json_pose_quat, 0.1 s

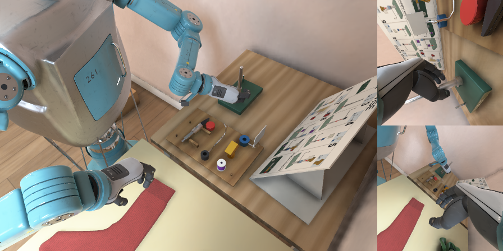R 387 -299 976, 0 0 -100, 38 93 0, 41, tips 15 19 124, 24 74 126, 6 75 125. L 528 173 858, 30 80 -51, -94 35 -1, 27, tips 15 -26 125, 23 -68 126, 6 -68 126. Base. Camera 607 -470 1507, -24 56 -79, 95 31 -7
{"right": {"position": [0.387, -0.299, 0.976], "rotation": [0.001, 0.192, 0.981, 0.001], "gripper": 0.041, "thumb": [0.015, 0.019, 0.124], "index": [0.024, 0.074, 0.126], "middle": [0.006, 0.075, 0.125]}, "left": {"position": [0.528, 0.173, 0.858], "rotation": [0.408, -0.499, 0.712, 0.279], "gripper": 0.027, "thumb": [0.015, -0.026, 0.125], "index": [0.023, -0.068, 0.126], "middle": [0.006, -0.068, 0.126]}, "base": [0.000, 0.000, 0.000]}

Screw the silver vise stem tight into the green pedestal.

{"right": {"rotation": [0.001, 0.193, 0.981, 0.000], "middle": [0.006, 0.074, 0.125]}, "left": {"position": [0.527, 0.174, 0.872], "rotation": [0.346, -0.530, 0.735, 0.244], "index": [0.023, -0.069, 0.126], "middle": [0.006, -0.068, 0.125]}}
